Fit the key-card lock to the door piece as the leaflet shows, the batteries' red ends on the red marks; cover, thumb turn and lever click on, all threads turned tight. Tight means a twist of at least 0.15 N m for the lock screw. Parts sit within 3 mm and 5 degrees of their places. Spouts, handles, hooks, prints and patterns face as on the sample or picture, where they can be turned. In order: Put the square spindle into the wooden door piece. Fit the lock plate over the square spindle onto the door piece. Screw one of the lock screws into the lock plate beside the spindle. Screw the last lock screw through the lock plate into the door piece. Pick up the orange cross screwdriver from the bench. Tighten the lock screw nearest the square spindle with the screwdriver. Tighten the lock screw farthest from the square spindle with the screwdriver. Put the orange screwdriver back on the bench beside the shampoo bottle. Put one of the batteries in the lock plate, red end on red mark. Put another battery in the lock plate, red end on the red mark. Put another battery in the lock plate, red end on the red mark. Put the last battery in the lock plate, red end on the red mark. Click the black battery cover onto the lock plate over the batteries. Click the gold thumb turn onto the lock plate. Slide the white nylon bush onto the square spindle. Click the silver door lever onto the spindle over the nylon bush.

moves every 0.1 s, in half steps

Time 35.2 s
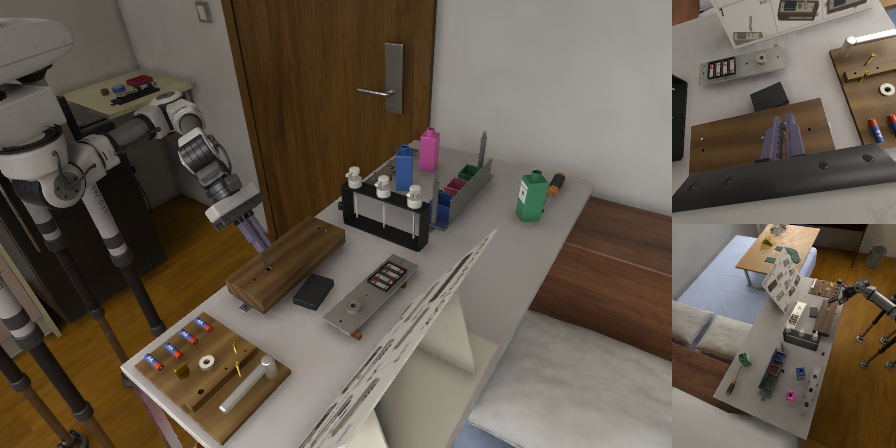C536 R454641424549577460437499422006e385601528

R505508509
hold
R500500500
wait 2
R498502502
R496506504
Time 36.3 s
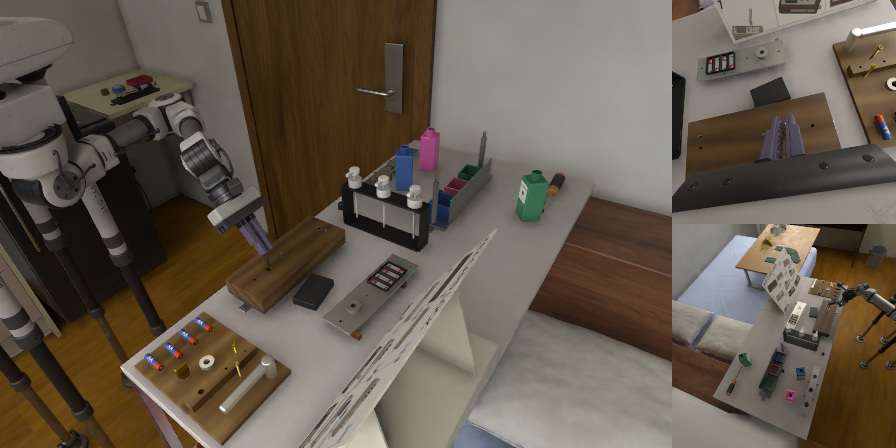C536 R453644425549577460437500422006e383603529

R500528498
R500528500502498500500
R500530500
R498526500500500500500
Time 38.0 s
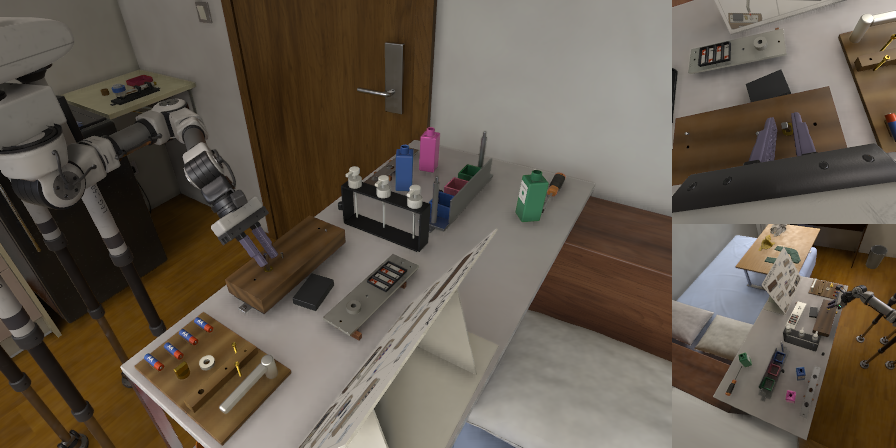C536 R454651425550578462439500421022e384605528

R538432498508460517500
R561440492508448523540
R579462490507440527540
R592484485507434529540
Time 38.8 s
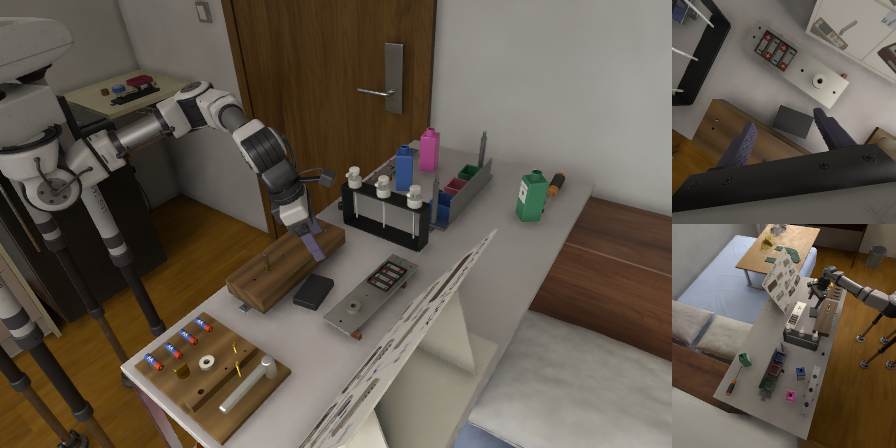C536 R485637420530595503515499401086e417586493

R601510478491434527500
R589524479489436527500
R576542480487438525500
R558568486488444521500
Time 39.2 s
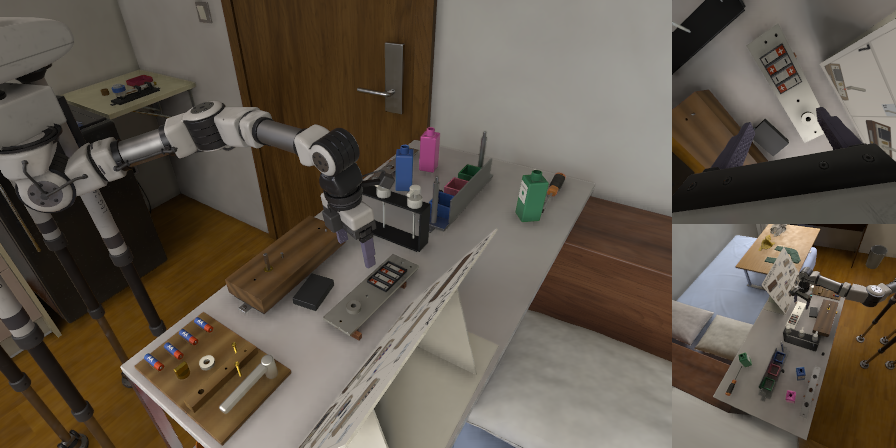C536 R503641415509599505557499418087e427591468

R539588490488454515500
R522590496493468509500
R510576501496484504500
R504548500
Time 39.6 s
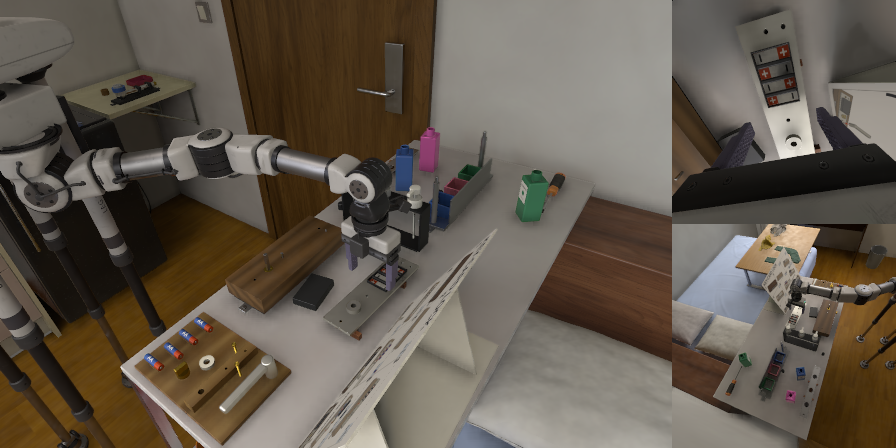C536 R509656413500600501575500434087e430600458

R500522502
R500506500
hold
hold
hold
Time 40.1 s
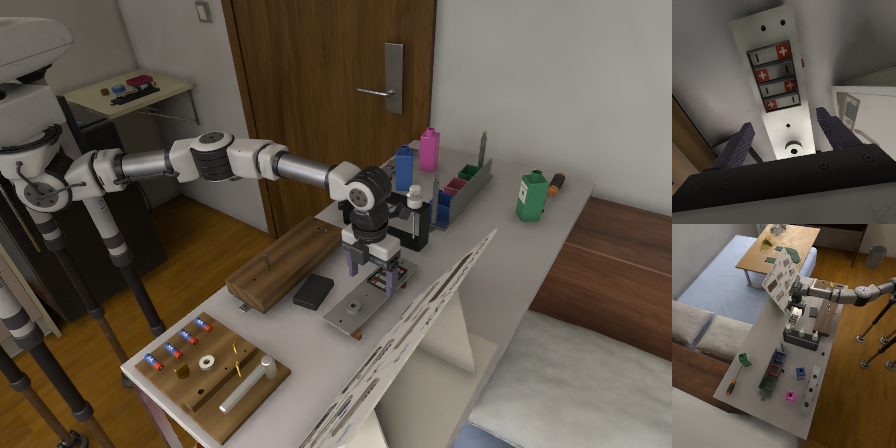C536 R509659413501600500575500434087e430602458

R504512500
R506524501
R504532500
R502528500
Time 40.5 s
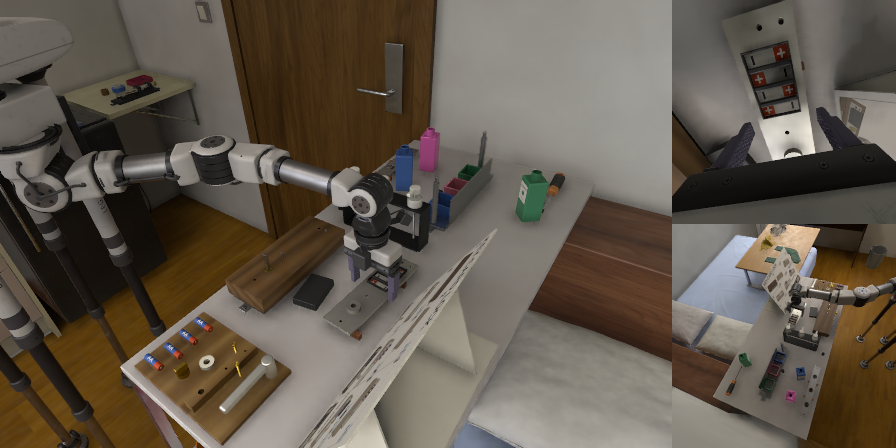C536 R510663413501600500575500434087e430604457

R500518500
hold
hold
R500500502500500500460
R500500500500500500460
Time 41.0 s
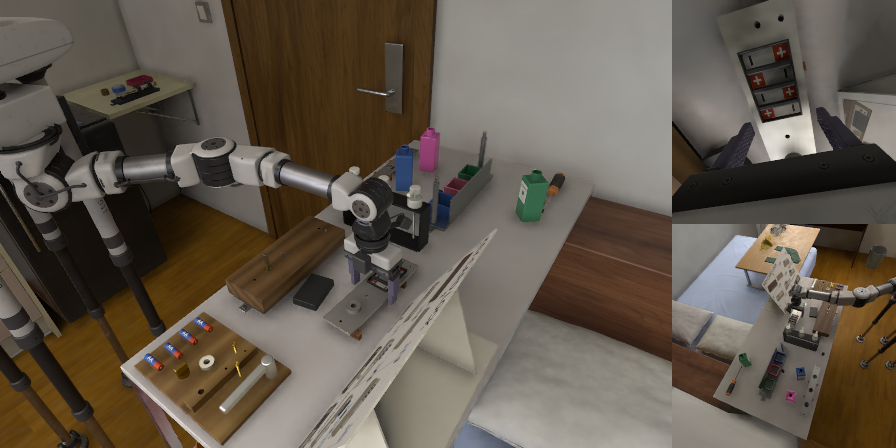C536 R510665414501600500575500433087e430605457

R500500500500500500460
R500500500500500500460
R500500500500500500460
R500500500500500500490
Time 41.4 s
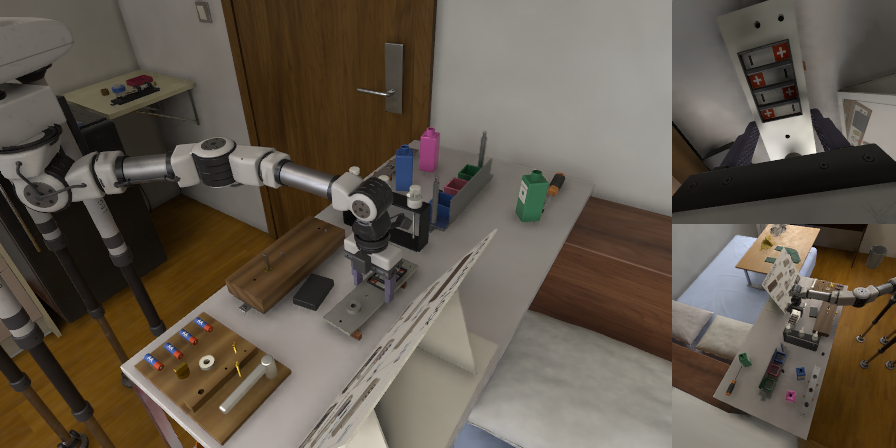C536 R510665413501600500575500433071e430605457

R500500500500500500490
R502504498500498500490
R500498500500498500490
R500496500500500500490
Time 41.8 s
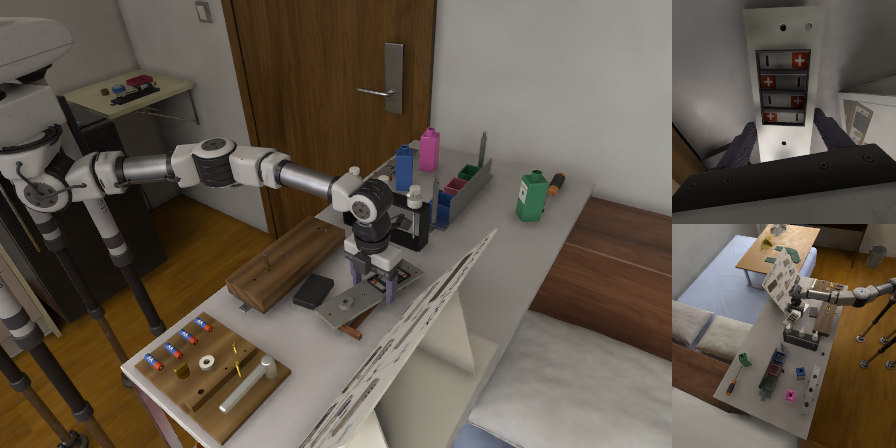C536 R510666414501600500575500434078e430605457

R500496500
hold
hold
hold
hold
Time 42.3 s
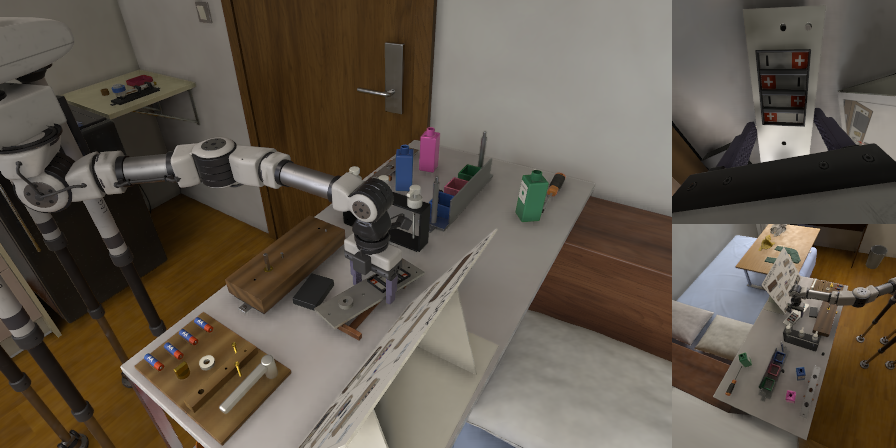C536 R510666413501600501575500434078e430605457

hold
hold
hold
R500498500
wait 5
R500498500500500500514
hold
hold
hold
hold
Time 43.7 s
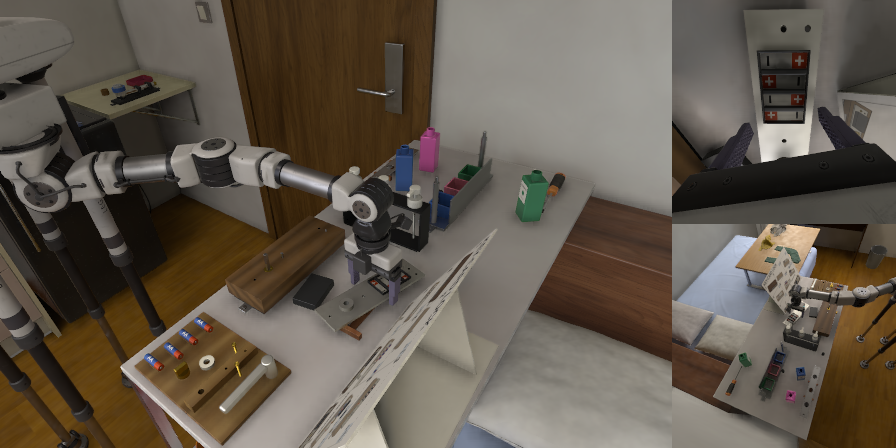C536 R510665413501600501575500433092e430605457

hold
R500500500500504500500
R498500500500510500500
R496500498500518500500
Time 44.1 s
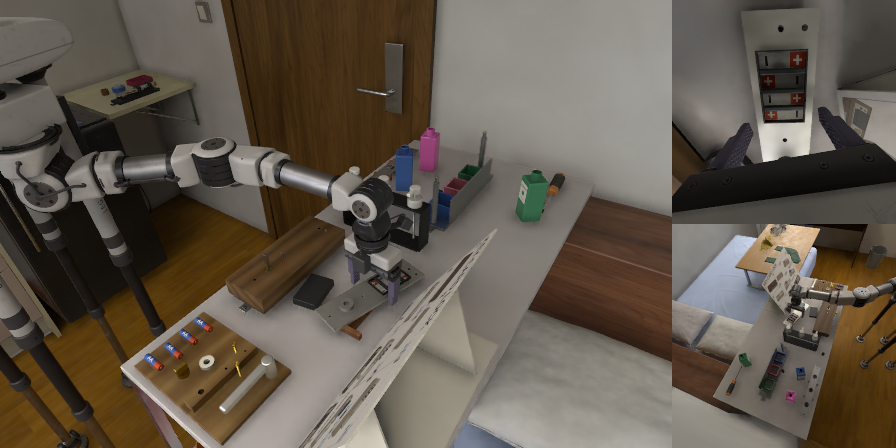C536 R510665413501600501572500430092e430605457

R494500495500526500500
R494500495500526500500
R496500498500522500500
R498500498500514500500
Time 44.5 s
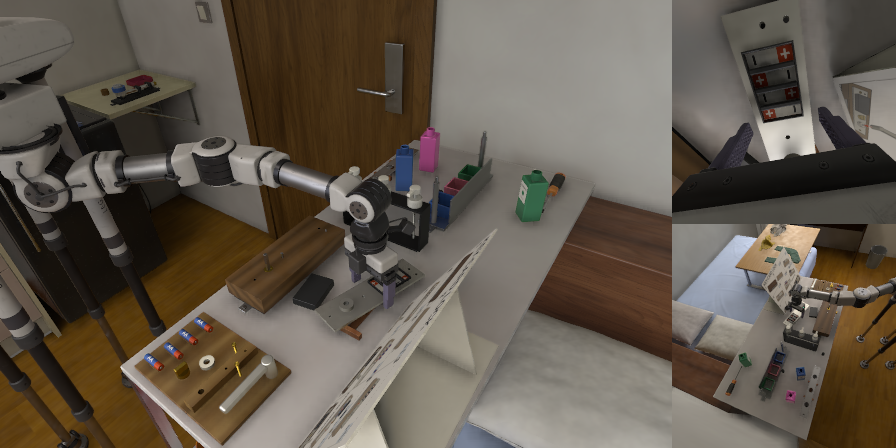C536 R509665413501600501561500420092e430605458

hold
R500500498500502500500
hold
R500500500
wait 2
R500500500500500500460
R500500500500500500460
R500500500500500500460
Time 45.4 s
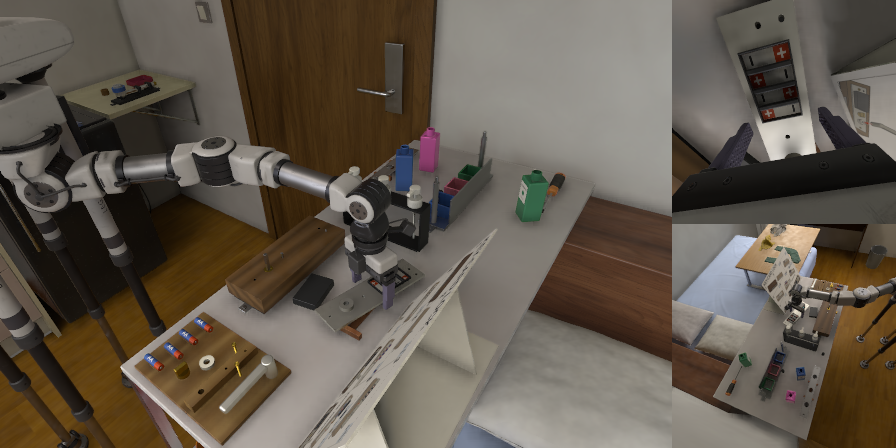C536 R509665413501600501558500419092e430605458

hold
R500500500500500500460
R500500500500500500490
R500500500500500500490
R500500500500500500490
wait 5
R500472500
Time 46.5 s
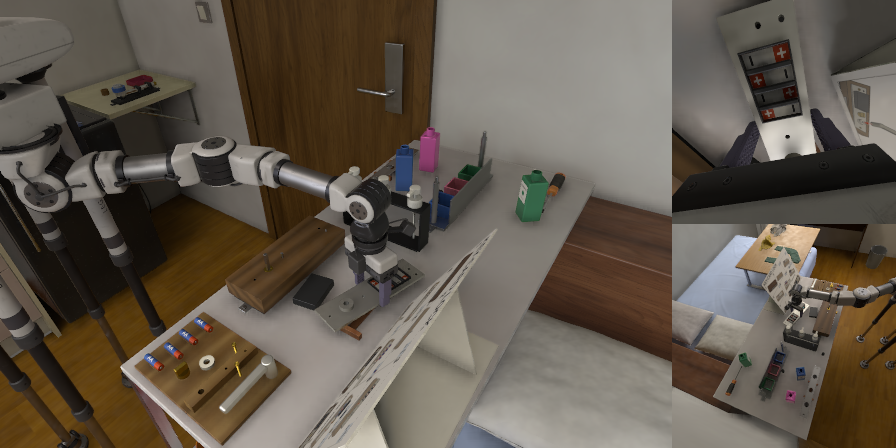C536 R509665413501600501558500419071e430605458

R498442500
R489406505498496500500
R477394514500492500500
R453402529500488500500
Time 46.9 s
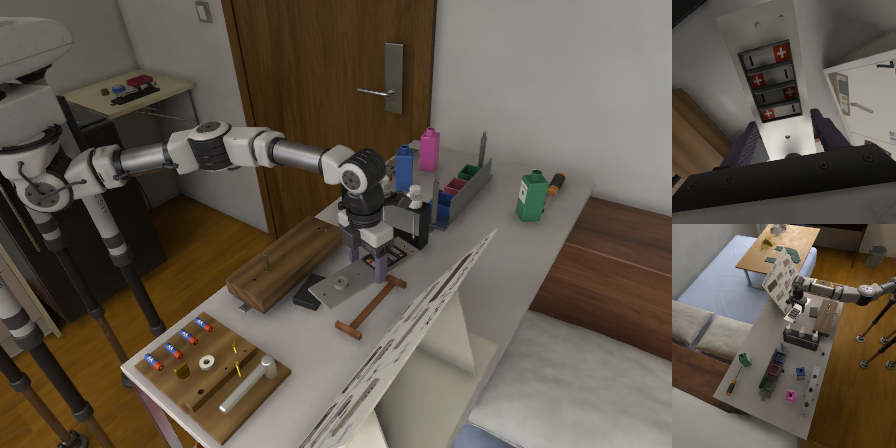C536 R506648414501600500561500421071e429597461

R428428541500484500500
R408462555500482500500
R401482560500484500500
R397496562500484502500
